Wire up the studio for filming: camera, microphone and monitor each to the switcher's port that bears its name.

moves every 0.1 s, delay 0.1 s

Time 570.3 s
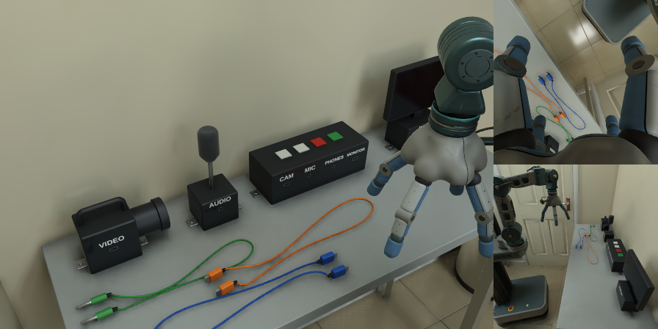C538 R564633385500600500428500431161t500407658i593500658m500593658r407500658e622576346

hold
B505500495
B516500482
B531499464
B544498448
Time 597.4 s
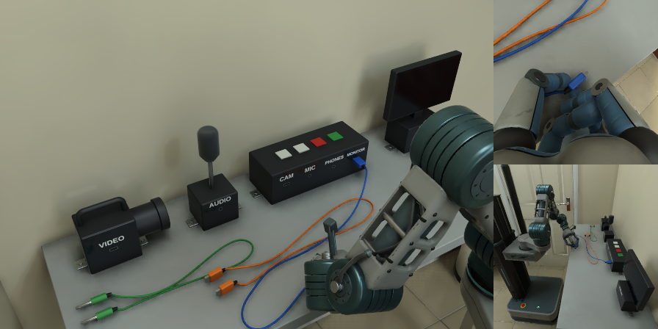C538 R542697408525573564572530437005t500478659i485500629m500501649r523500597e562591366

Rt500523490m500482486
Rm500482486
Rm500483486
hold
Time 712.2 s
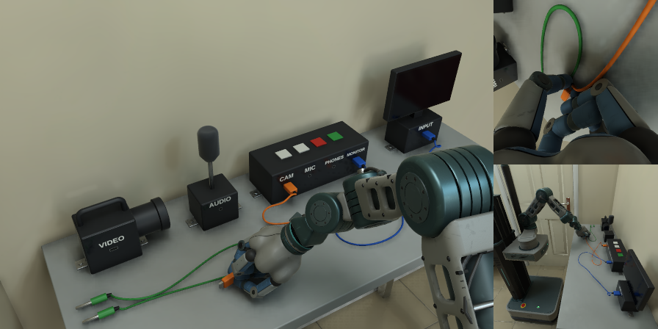C538 R491696409437577513522533408003t500480660i485500629m500502651r522500596e556598358

R500504498499509499500e494493496
R500504499499505499500
hold
hold
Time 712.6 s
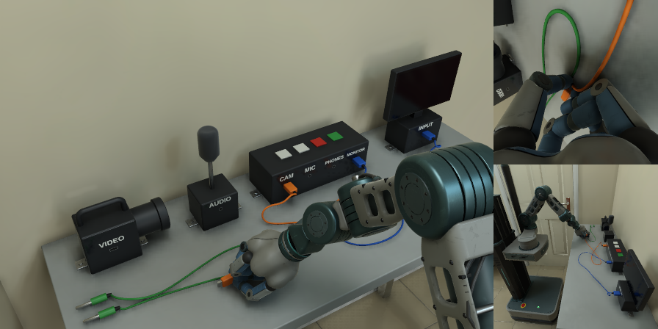C538 R491696408439577520511533406003t500480660i485500629m500502651r522500596e554594354

Rt500507496m500499501
Rt500487496
Rm500498501
Rt500487496m500499502
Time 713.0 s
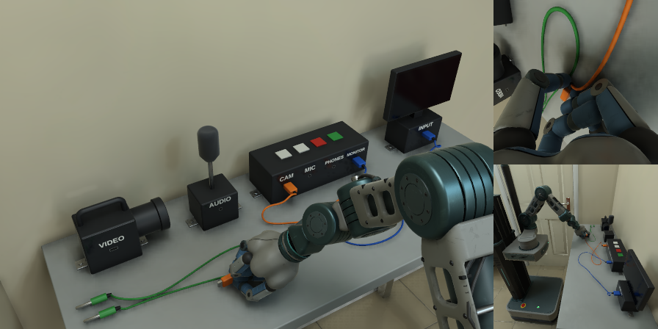C538 R491697408440577520511533406008t500474658i485500629m500500650r522500596e554594354

Rt500481498m500502504
Rt500488502m500506505
Rt500495504m500509505
Rt500502503m500512505
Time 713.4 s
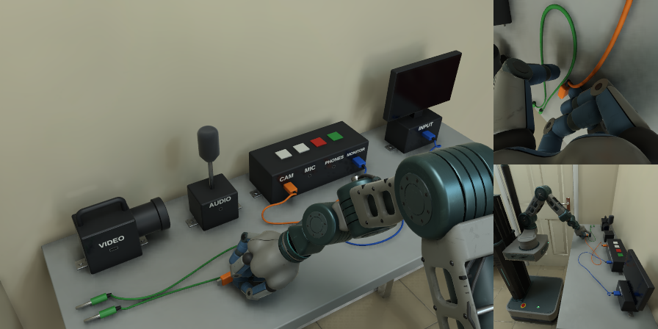C538 R491696408440577520511532406024t500455657i485500629m500498651r522500596e554594354

Rt500503502m500512503
hold
Rm500512504
Rm500513506
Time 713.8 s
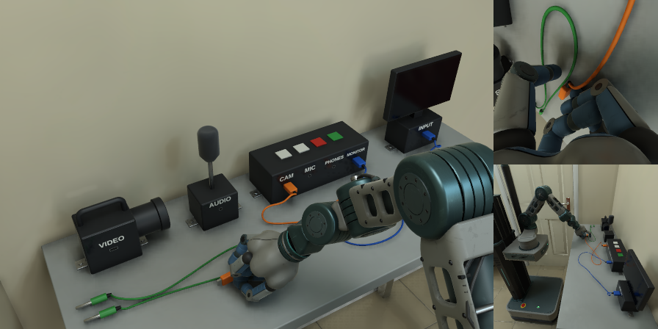C538 R491697408440577520511533406024t500458660i485500629m500502650r522500596e554595354

Rm500512508
R500502499499498500500m500508506
R500502498499493500500m500503505
R500502498499489500500m500501504
R499502498500485500500m500500503
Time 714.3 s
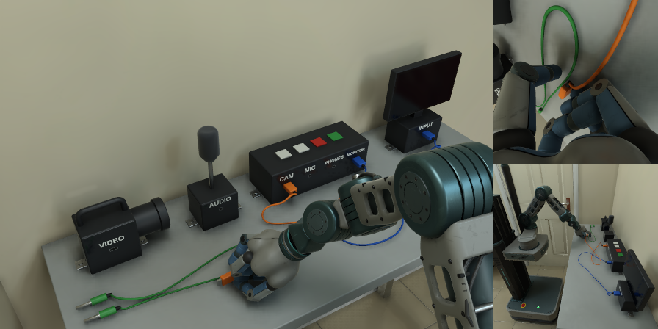C538 R491696408439577517515532407024t500459660i485500629m500501650r522500596e554595355

R499501499500485500500m500503504e502510513
R498501499499488500500m500506505e504513507
R499501499499492500500m500509505
Rm500512505
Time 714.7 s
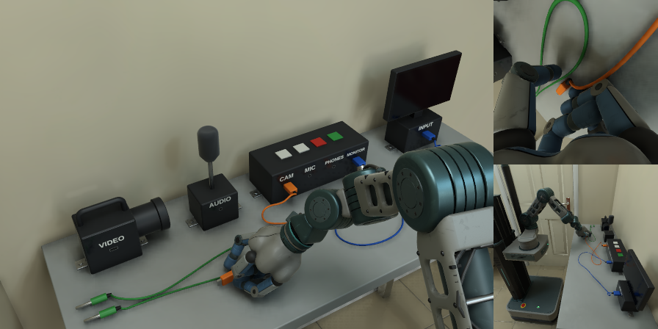C538 R491696407437578505532532411021t500459660i485500629m500499651r522500596e555598360

Rm500513504
Rm500512503
Rm500512504
Rt500516498m500506503
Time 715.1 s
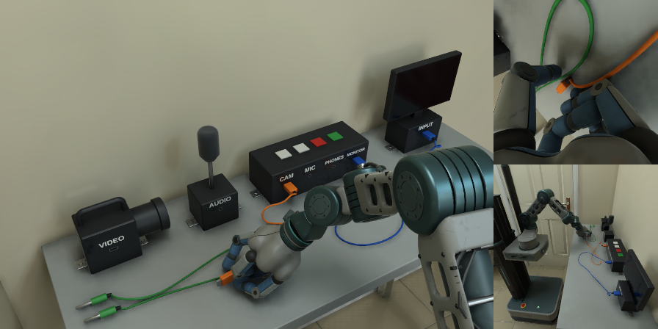C538 R491696407437577503535532412025t500459660i485500629m500502651r522500596e556599360

Rt500521499m500501502
Rt500524496m500491494
Rt500525494m500485489
Rt500527490m500482486
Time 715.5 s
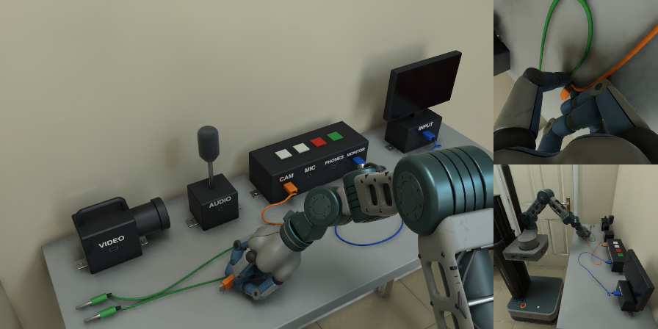C538 R491696407437577503535532412007t500476659i485500629m500502650r522500596e556600360

Rt500528487m500482485
Rt500528486
Rm500482486
Rm500482486
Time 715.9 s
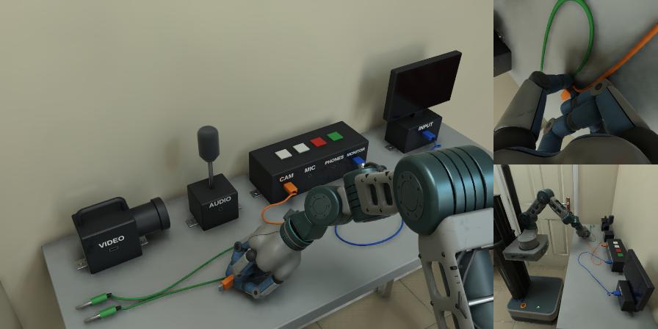C538 R491696408437577503535532412004t500480660i485500629m500503650r522500596e556599360

Rm500482486
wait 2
R500496498499502499500
R499489499499504499500
R499485500500504500500
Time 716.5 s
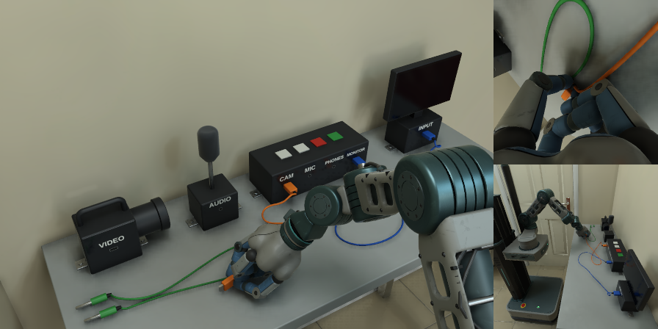C538 R491696407437578504534532411004t500481660i485500629m500504651r522500596e556599360

R500487501500503500500
R500492501500502500500
hold
hold
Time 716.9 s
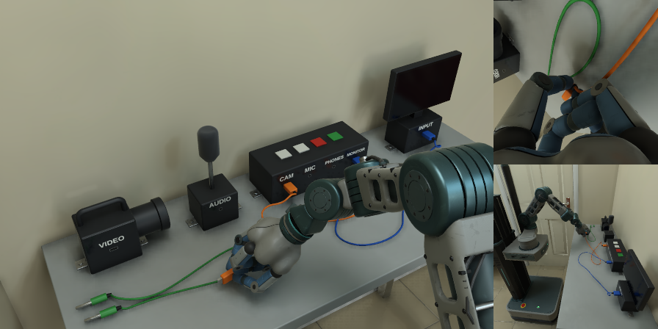C538 R491691407437578507530532410004t500482660i485500629m500504651r522500596e556596356

hold
R496492499498503501500
R492484498495507502500
R489483497491510504500
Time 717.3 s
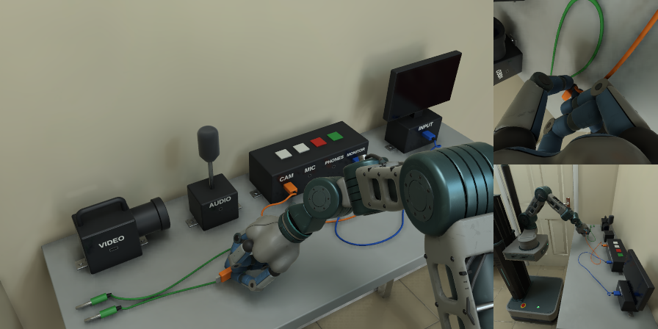C538 R489688407437577507527530409004t500482660i485500629m500504651r522500596e556595356

R488488497489512505500
R486492497488513505500
R485493496488513505500
R485495497487513505500
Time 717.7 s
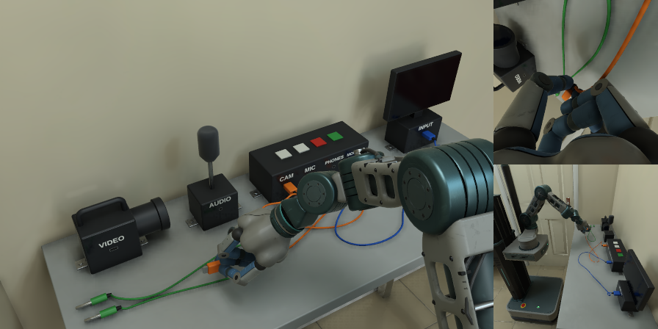C538 R484683406433574506509516402004t500482660i485500629m500504651r522500596e555593354

R485495497487513506500
R484496496487513506500
R484497496487513505500
R484498497487513505500
